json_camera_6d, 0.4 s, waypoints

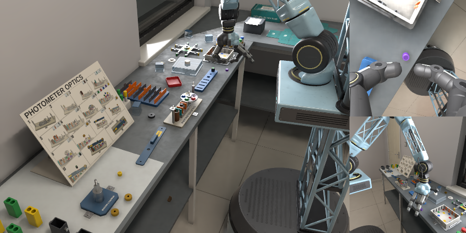R 284 -289 1860, 8 81 58, 100 -6 -5, 19, tips 0 -22 158, 30 124 157, 0 20 160, -30 124 157. Base. Camera 888, -1 -82 -58
{"arm": {"position": [0.284, -0.289, 1.860], "rotation": [0.006, -0.581, 0.814, 0.997, -0.063, -0.053], "gripper": 0.019, "thumb": [0.000, -0.022, 0.158], "index": [0.030, 0.124, 0.157], "middle": [0.000, 0.020, 0.160], "ring": [-0.030, 0.124, 0.157]}, "base": [0.000, 0.000, 0.000]}

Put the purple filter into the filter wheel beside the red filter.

{"arm": {"position": [0.284, -0.258, 1.883], "rotation": [0.006, -0.581, 0.814, 0.997, -0.063, -0.052], "gripper": 0.020, "thumb": [0.000, -0.023, 0.158], "index": [0.030, 0.124, 0.157], "middle": [0.000, 0.021, 0.160], "ring": [-0.030, 0.124, 0.157]}, "base": [0.000, 0.000, 0.000]}
